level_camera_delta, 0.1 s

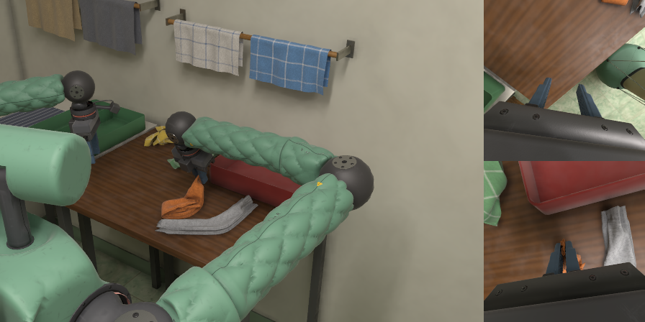R -104 827 1396, 21 93 31, 83 0 -56, 7. L -415 761 1408, 8 100 0, 0 0 -100, 50. Camera 903, 1 48 88, 100 -2 0

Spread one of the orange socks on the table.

R491494485511500492498 L500500500
